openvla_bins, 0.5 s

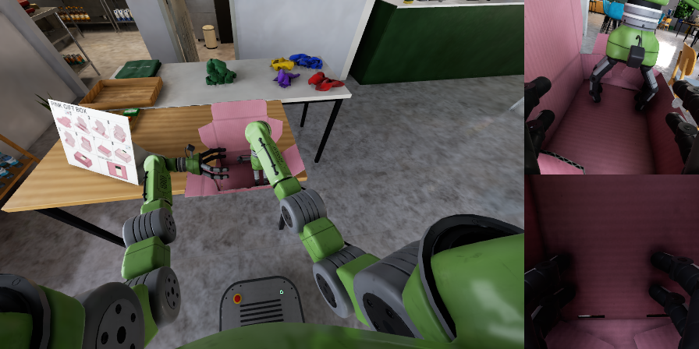R -11 3 813, 1 60 80, -15 -79 59, 76, tips 18 -46 146, 18 45 146, -18 47 147, -18 -47 147. L -160 -51 739, 97 -7 25, 23 67 -70, 116, tips 19 66 147, 18 -66 147, -18 -68 146, -18 66 147. Base. Camera 1472, 0 -60 -80

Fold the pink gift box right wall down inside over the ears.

128 128 128 128 128 128 170 128 128 128 128 129 127 128 126 127 128 129 127 126 144 121 131 145 126 235 128 128 128 128 128 128 128 128 128 128 128 128 128 128 128
